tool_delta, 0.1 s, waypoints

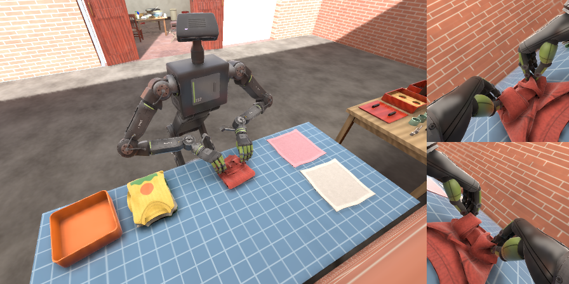R 50 775 640, 52 77 -37, 63 -64 -44, 0, tips 16 38 126, 23 54 127, 4 53 127, -13 47 122, -27 49 109. L 154 770 701, 6 77 -64, -8 64 77, 0, tips 18 -48 123, 21 -63 126, 4 -49 125, -13 -49 122, -28 -51 110. Base. Camera 1607, 0 68 74, 100 0 0

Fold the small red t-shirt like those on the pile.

R495523492500500500499t503535482i496479491m501488494r500500500l500500500 L495477491499500500500t501474486i499520492m502508495 B500500500
